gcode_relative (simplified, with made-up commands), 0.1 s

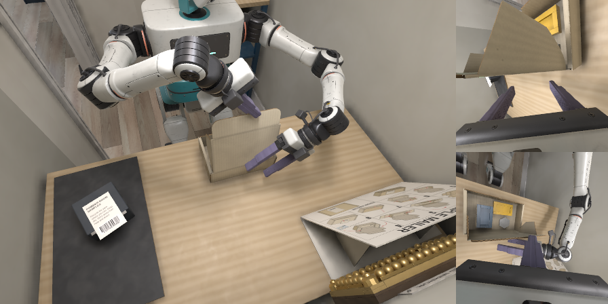R 483 60 281, -7 63 -78, -1 78 63, 0. L 564 73 96, -1 -71 -71, 3 71 -71, 94. Base. Camera 867 -168 751, -50 21 -84, 31 95 6

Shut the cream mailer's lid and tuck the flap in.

T1 G91 G1 X-4.1 Y0.3 Z-8.2
